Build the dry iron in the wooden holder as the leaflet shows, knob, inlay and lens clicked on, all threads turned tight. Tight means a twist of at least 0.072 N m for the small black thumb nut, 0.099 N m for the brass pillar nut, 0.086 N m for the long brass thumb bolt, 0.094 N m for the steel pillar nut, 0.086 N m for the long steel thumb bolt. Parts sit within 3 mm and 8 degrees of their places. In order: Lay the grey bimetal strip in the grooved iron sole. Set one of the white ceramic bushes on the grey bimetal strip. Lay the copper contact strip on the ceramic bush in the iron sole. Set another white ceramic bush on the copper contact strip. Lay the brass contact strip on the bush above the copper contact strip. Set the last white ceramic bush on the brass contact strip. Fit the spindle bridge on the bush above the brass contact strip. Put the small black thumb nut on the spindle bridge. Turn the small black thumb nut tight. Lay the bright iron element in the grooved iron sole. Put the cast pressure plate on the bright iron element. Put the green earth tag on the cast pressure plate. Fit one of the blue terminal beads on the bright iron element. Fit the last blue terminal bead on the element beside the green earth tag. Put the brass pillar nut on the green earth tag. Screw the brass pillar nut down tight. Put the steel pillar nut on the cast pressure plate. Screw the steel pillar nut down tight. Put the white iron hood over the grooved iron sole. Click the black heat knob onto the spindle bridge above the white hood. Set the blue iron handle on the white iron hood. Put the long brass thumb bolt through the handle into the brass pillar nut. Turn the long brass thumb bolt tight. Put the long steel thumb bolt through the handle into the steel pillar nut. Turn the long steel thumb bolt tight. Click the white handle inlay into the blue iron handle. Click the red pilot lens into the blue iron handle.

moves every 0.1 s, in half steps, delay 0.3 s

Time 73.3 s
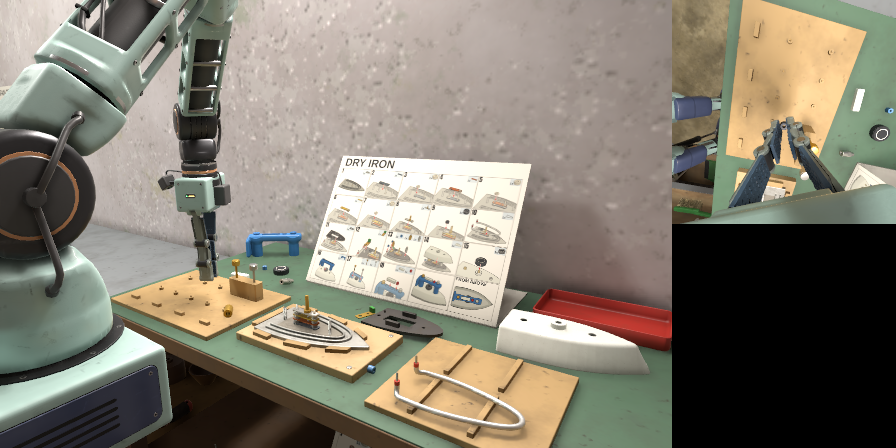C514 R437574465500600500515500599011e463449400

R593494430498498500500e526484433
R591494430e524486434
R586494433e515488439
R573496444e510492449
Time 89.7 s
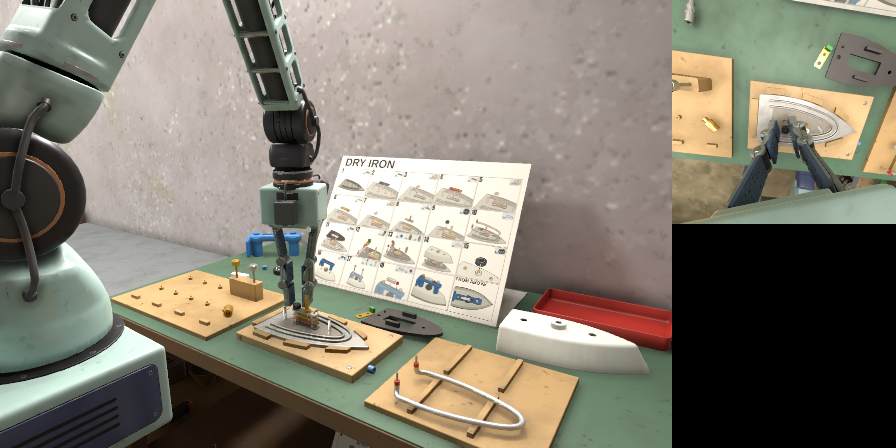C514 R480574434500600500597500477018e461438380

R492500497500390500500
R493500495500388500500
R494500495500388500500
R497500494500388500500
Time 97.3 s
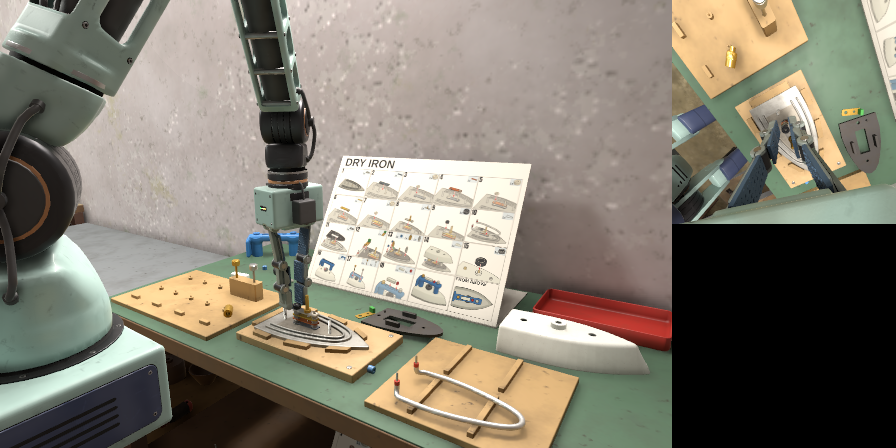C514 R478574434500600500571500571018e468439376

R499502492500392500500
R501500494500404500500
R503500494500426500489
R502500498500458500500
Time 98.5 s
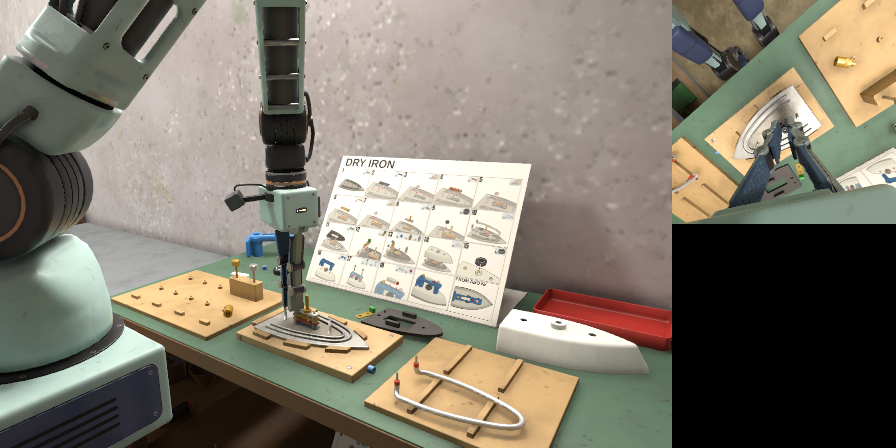C514 R478574431500600500450500587011e480445366

R499500508500608500500
R501500508500612500500
R503500508500612500500
R503500506500612500500
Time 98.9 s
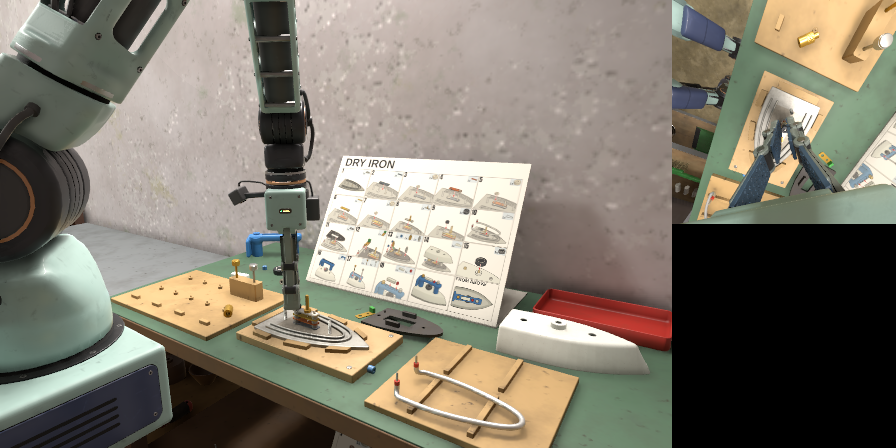C514 R478574432500600500508500600011e475442370

R506500505500614500500
R506500505500614500500
R506500503500608498500
R506500501500596498500e483496512
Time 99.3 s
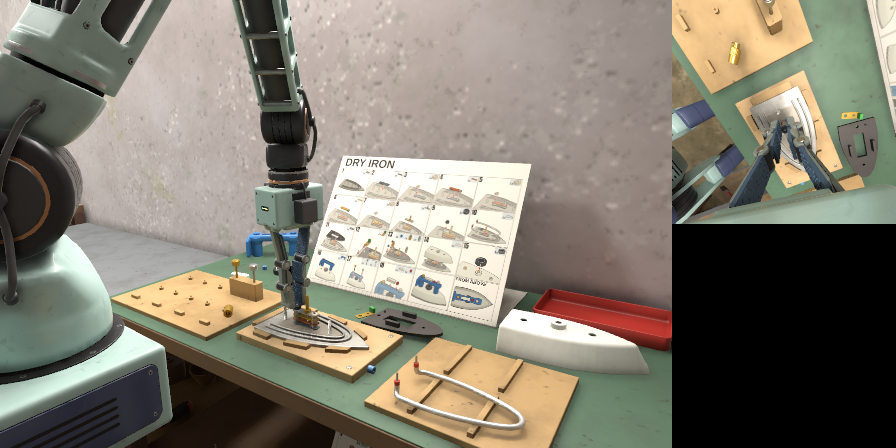C514 R479574434499600500581501559011e468440376

R506500501500576500500
R504500500500540500500
hold
hold
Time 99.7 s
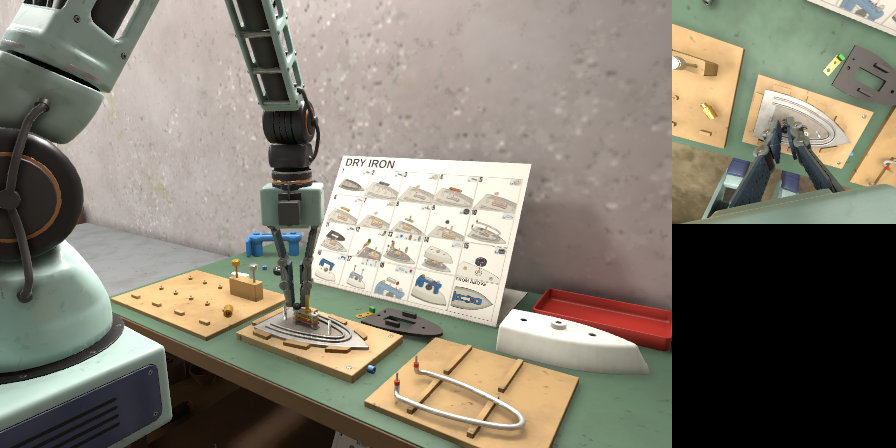C514 R480574434500600500599500485011e463438379

R500500500500500500510
R500500500500500500507
hold
hold
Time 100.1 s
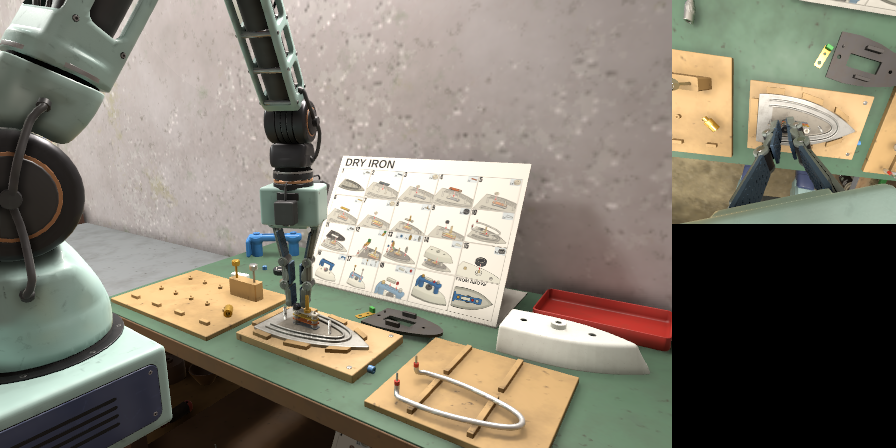C514 R480574434499600500597501475011e462438380

hold
R498502500500476500500
R496502500500440500500
R494502499500412500500
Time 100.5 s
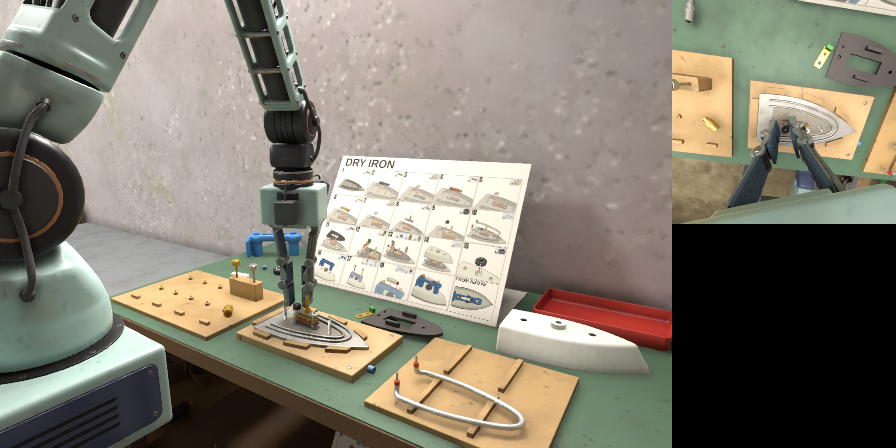C514 R480574434499600500597501475018e462438380

R492500499500396500500
R492500497500390500500
R494500495500386500500
R494500495500388500500
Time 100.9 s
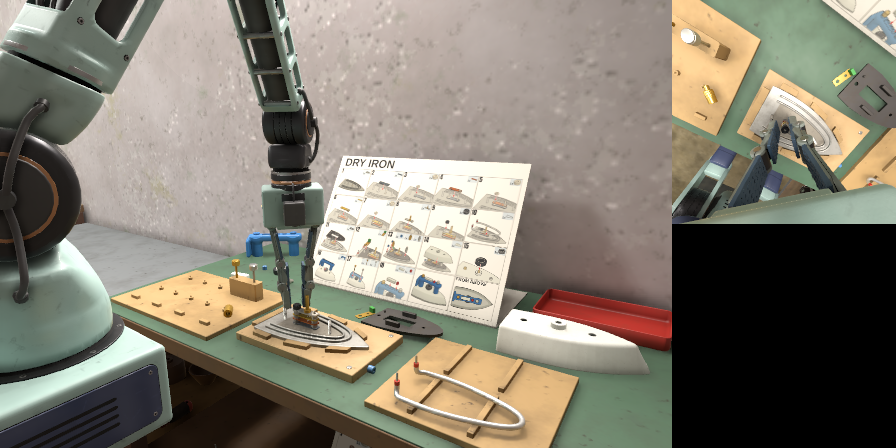C514 R479575434500600500597500525018e465439378

R495500493500388500500
R497500492500388500500e538516470
R499500492500388500500e542520469
R503500492500396500500e537518474
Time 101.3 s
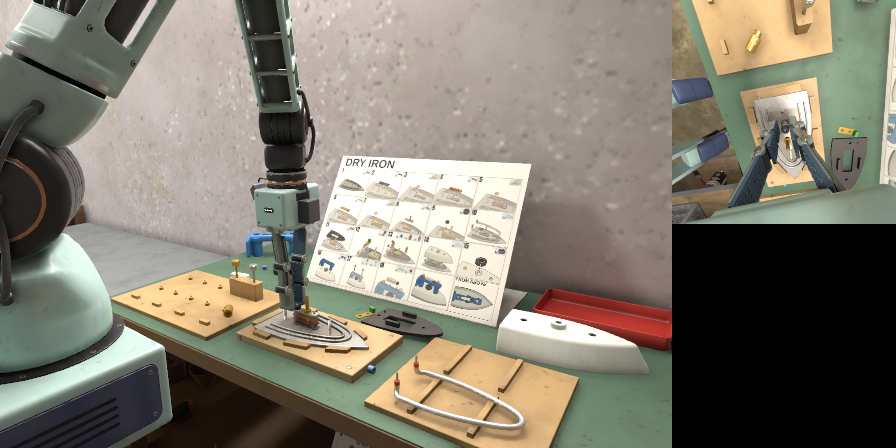C514 R478575433500600500544500590018e470440374

R503500494500410502489e533518478
R500502496500440502500
R500500498500476500500
R500500500
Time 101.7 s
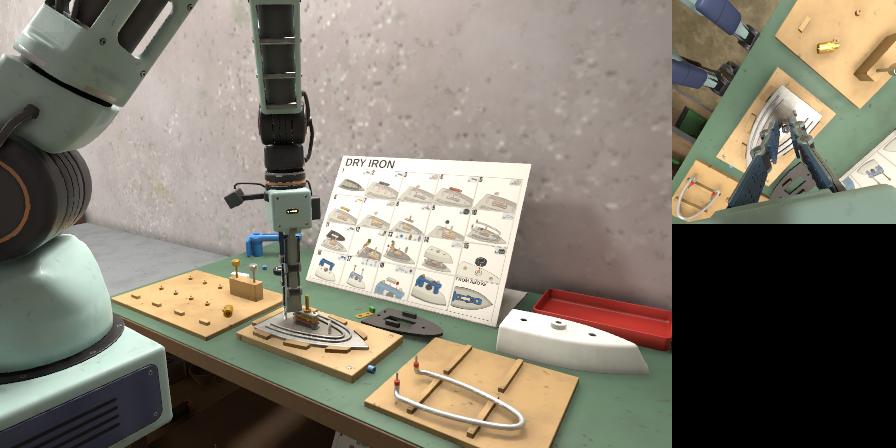C514 R478574431500600500466500594018e478444368

hold
R500500502500526500496
R498500504500560500500
R497500506500588500500
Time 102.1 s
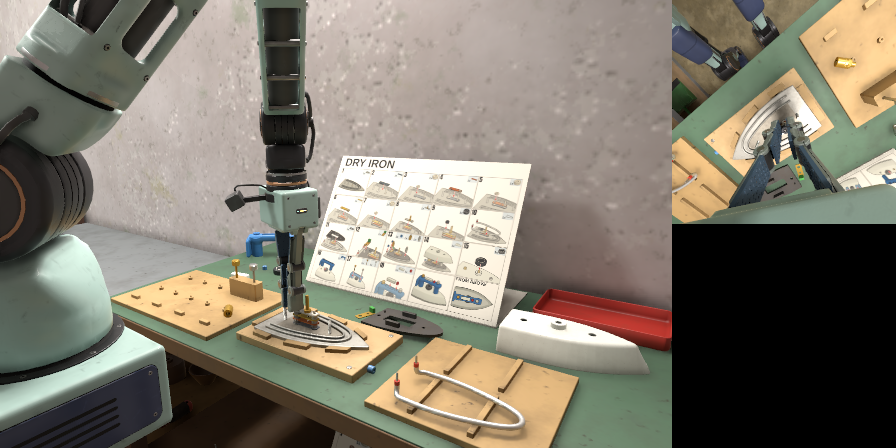C514 R478575431500600500449500586011e481445366

R499500508500604500500
R501500508500612500500
R503500508500612500500
R503500506500612500500
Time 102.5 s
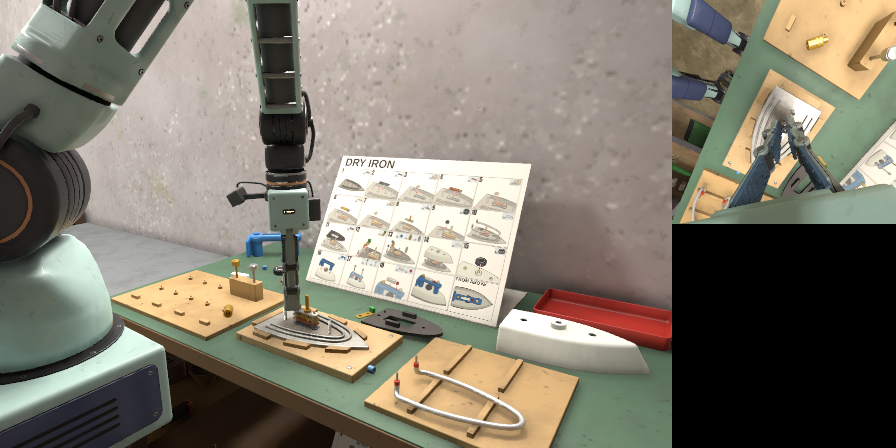C514 R478575432499600500497500600011e476443369

R505500507500612498500
R506500505498612498500
R508500503500612500500
R508500501500604500500
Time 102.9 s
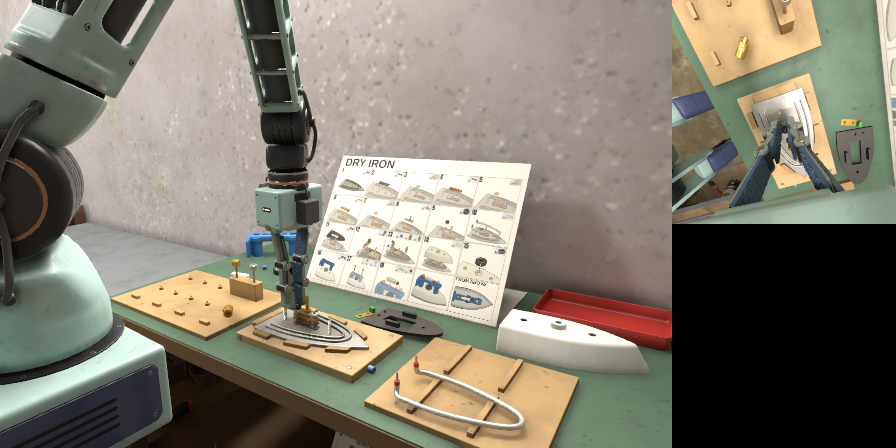C514 R478575434499600500574500567011e469440375

R506500501500590500510e485496510
R504500500500558498507
R502500500500524498500
hold
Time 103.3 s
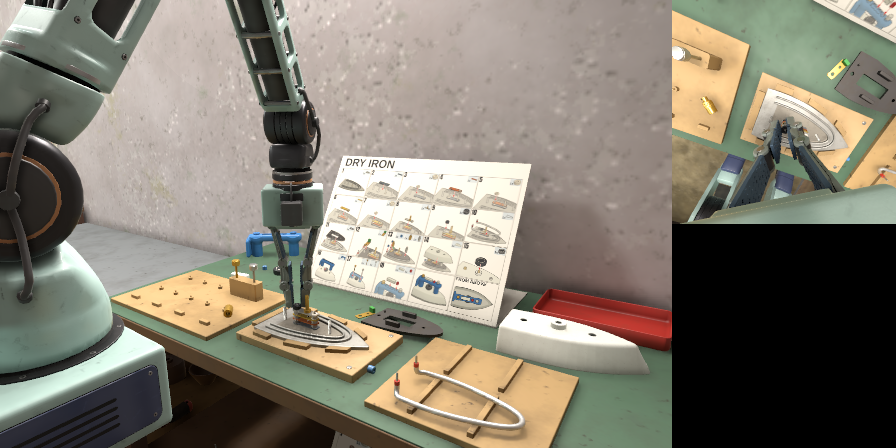C514 R480575434499600500600501493011e463438379

hold
R498500500500474500500
R494500499500440500500
R494500499500412500500
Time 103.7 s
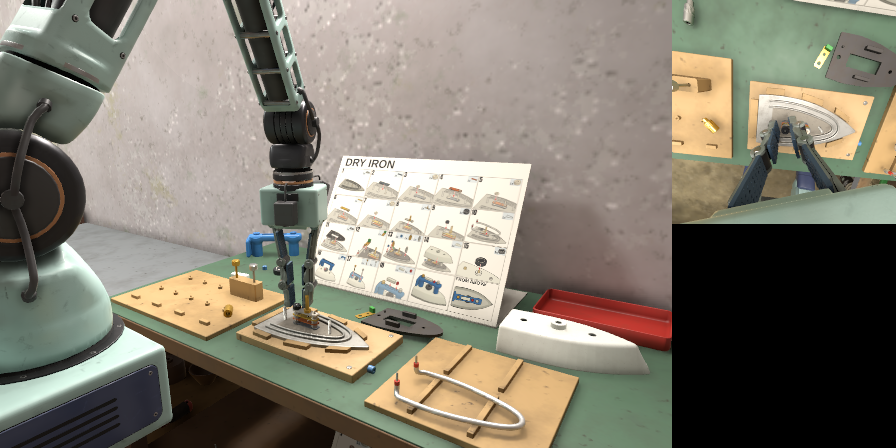C514 R480575434500600500597500474018e462438380

R492500497500394500500
R492500497500390500500
R494500495500388500500e533510478
R496500496500388500500
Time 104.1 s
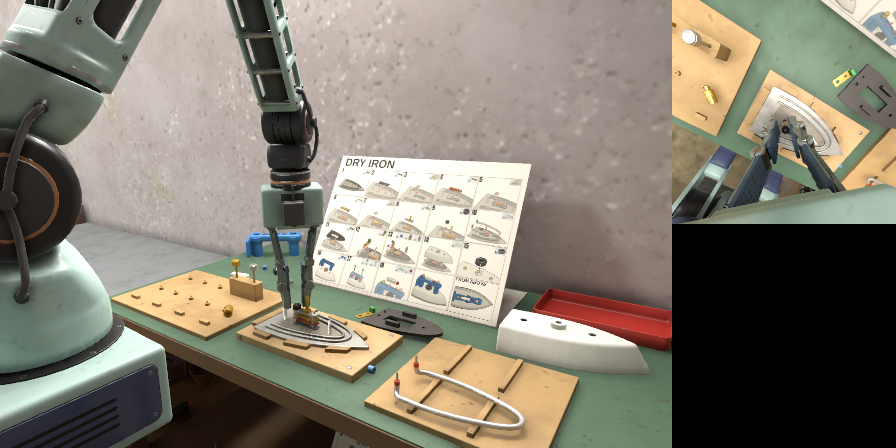C514 R479575434500600500597500525018e464439378

R497500494500386500500
R497500492500388500500
R499502492500388500500
R501502492500396500500
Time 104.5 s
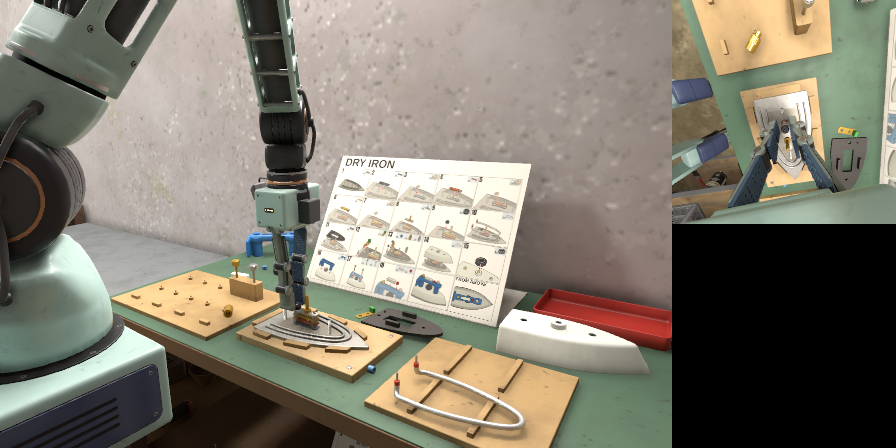C514 R478575433500600500545500590018e470440374

R501500494500410500488e535520476
R500500496500442500500
R502500498500476500500
R500500500
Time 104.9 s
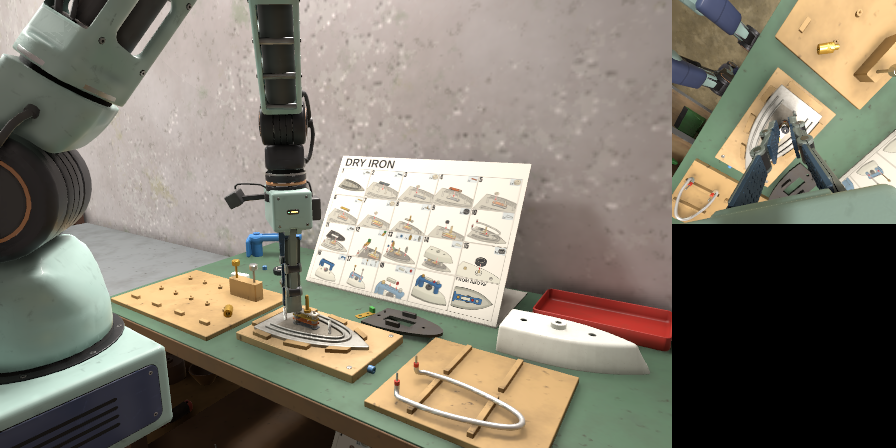C514 R478575431500600500465500594018e477443369

R500500500500502500500
R500500502500526500500
R498500504500560500500
R499500506500588500500
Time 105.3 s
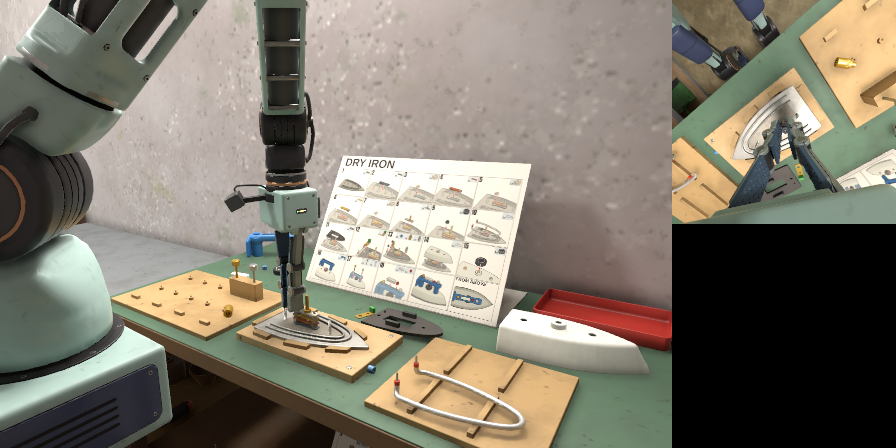C514 R478575431500600500449500586011e481445366

R499500508500604500500
R501500508500610500500
R503500508500614500500
R505500507500614500500
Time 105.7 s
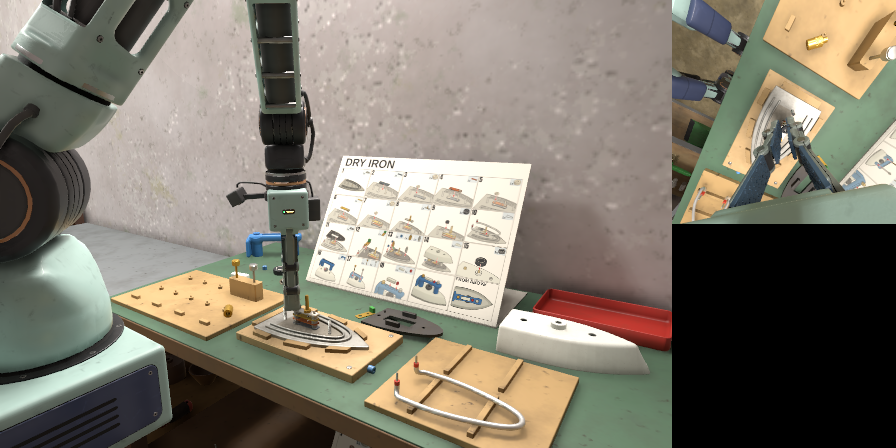C514 R478575432499600500497500600011e476443369

R506500505500612500500
R506500505498612498500
R508500503498612498500
R508500501500602500500
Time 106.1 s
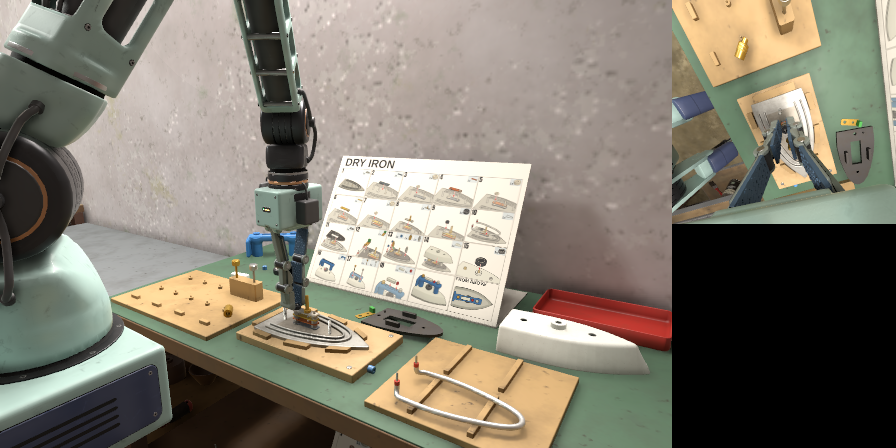C514 R478575434499600500574500567011e469440375

R506500499500590500500
R504500498500560498500
R502500500500526498500
hold
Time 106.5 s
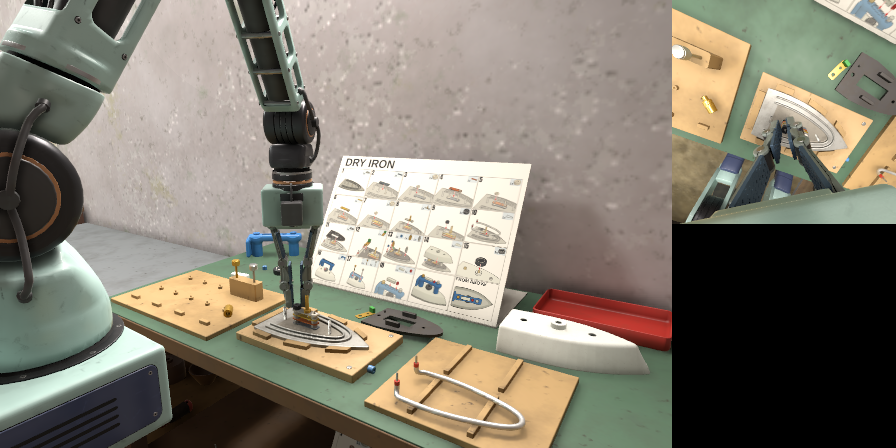C514 R480575434499600500600501494011e463438379

hold
R500500500500500500510
R500500500500500500507
hold
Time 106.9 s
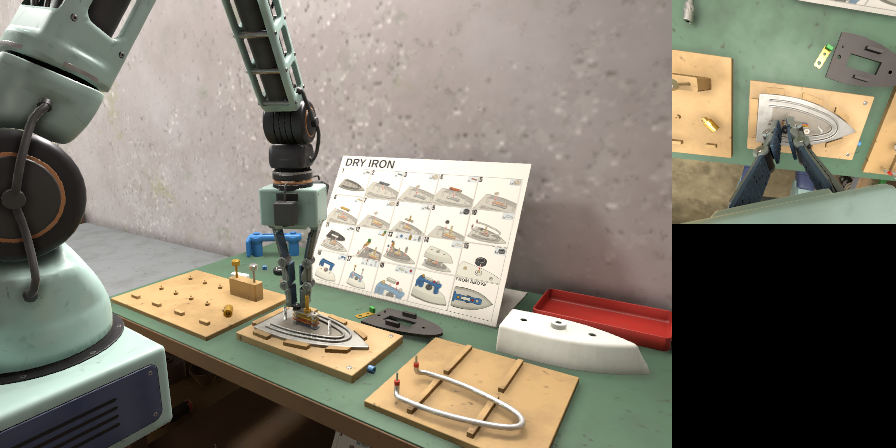C514 R480575434500600500597500475011e461438381

hold
R500500500500492500500e509502495
R498502500500466500500
R496502500500438500500
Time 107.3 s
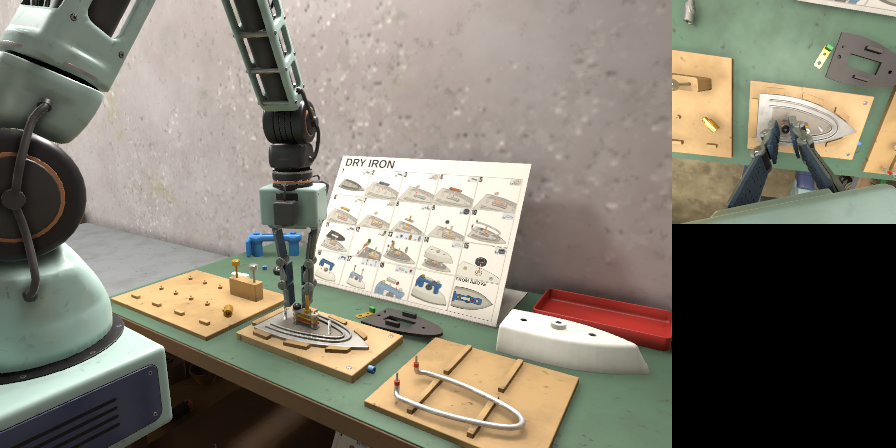C514 R480575434500600500597500475018e461438381

R494500499500422500500
R494500499500412500500
R494500497500408500500
R494500497500408500500
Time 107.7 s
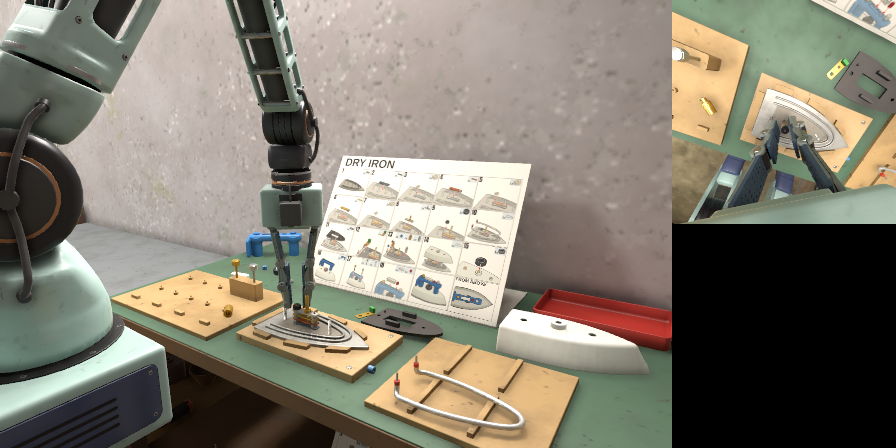C514 R480575434500600500600500500018e463438379

R494500495500410500500
R496500496500412500500
R496500496500422500500
R498500496500438500488
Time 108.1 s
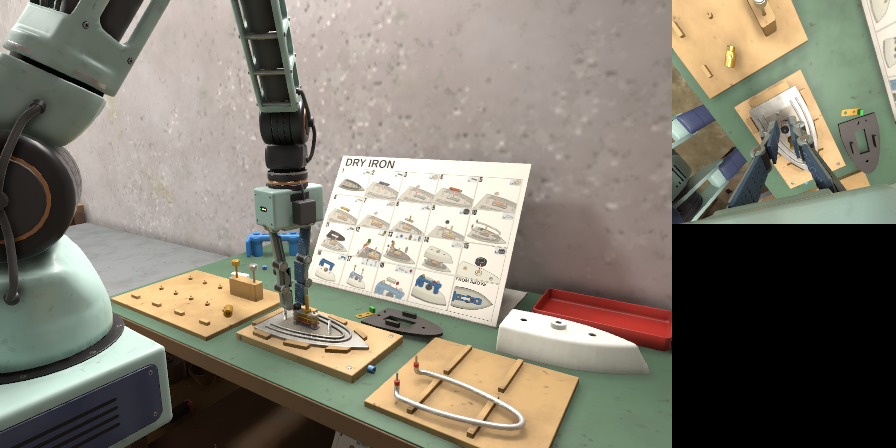C514 R479575434500600500577500563018e468439376

R498500498500466500500e517508490
hold
hold
hold
